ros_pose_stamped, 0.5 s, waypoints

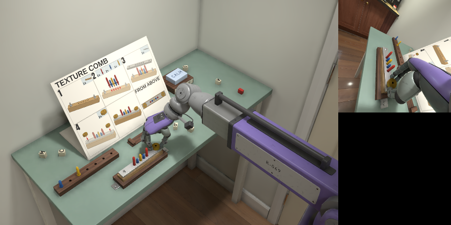R 671 -50 62, 0 0 -100, 69 72 0, 22, tips 15 29 122, 24 66 123, 6 65 123, -9 31 76, -18 32 68. Base. Camera 115 638 1030, 43 -59 -68, -81 -59 0
pose: {position: {x: 0.6708, y: -0.0503, z: 0.0620}, orientation: {x: 0.372, y: 0.928, z: -0.001, w: 0.001}}
gripper: {position: 0.0222}
thumb: {thumb_x: 0.0150, thumb_y: 0.0287, thumb_z: 0.1218}
index: {index_x: 0.0237, index_y: 0.0663, index_z: 0.1231}
middle: {middle_x: 0.0060, middle_y: 0.0655, middle_z: 0.1228}
ring: {ring_x: -0.0085, ring_y: 0.0308, ring_z: 0.0764}
little: {little_x: -0.0179, little_y: 0.0318, little_z: 0.0683}
base: {forward: 0.0000, left: 0.0000, turn_left: 0.000}

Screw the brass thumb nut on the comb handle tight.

pose: {position: {x: 0.6704, y: -0.0500, z: 0.0612}, orientation: {x: 0.735, y: 0.678, z: -0.004, w: -0.001}}
gripper: {position: 0.0057}
thumb: {thumb_x: 0.0163, thumb_y: 0.0397, thumb_z: 0.1186}
index: {index_x: 0.0229, index_y: 0.0601, index_z: 0.1217}
middle: {middle_x: 0.0061, middle_y: 0.0595, middle_z: 0.1213}
ring: {ring_x: -0.0084, ring_y: 0.0289, ring_z: 0.0693}
little: {little_x: -0.0161, little_y: 0.0306, little_z: 0.0606}
base: {forward: -0.0003, left: -0.0001, turn_left: 0.000}
